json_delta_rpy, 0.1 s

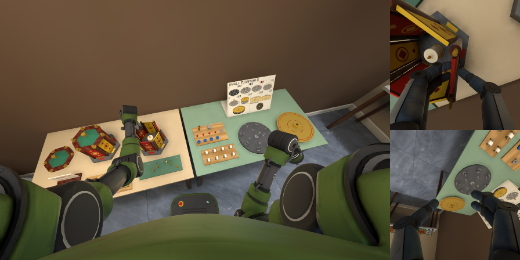R 315 -452 1160, 30 -30 -91, 70 71 0, 61, tips 0 -40 145, 12 38 147, -12 38 147. L 622 381 966, -4 -10 -99, 48 87 -10, 10, tips 0 14 145, 12 -13 147, -12 -13 147. Base. Head -3 60. Camera 101 -3 1823, 50 -3 -87, -5 -100 0

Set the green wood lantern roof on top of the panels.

{"right": {"grip": 0.49}, "left": {"position": {"x": -9.1, "y": 1.5, "z": 18.7}, "grip": 0.22, "thumb": {"thumb_x": 0.0, "thumb_y": 8.4, "thumb_z": 0.0}, "index": {"index_x": 0.0, "index_y": -7.5, "index_z": 0.1}, "middle": {"middle_x": 0.0, "middle_y": -8.4, "middle_z": -0.1}}}
